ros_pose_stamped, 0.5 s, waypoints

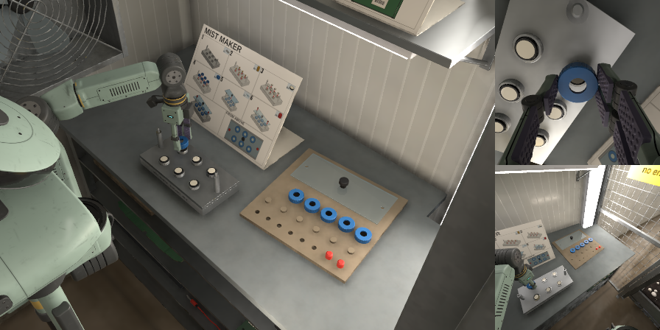R 649 192 88, 0 0 -100, 87 49 0, 42. Camera 33 -721 1074, 49 50 -71, 71 -70 0
pose: {position: {x: 0.6491, y: 0.1915, z: 0.0876}, orientation: {x: 0.506, y: 0.862, z: 0.000, w: 0.002}}
gripper: {position: 0.0422}

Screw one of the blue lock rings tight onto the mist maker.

pose: {position: {x: 0.6491, y: 0.1915, z: 0.0776}, orientation: {x: 0.508, y: 0.862, z: 0.001, w: 0.001}}
gripper: {position: 0.0366}
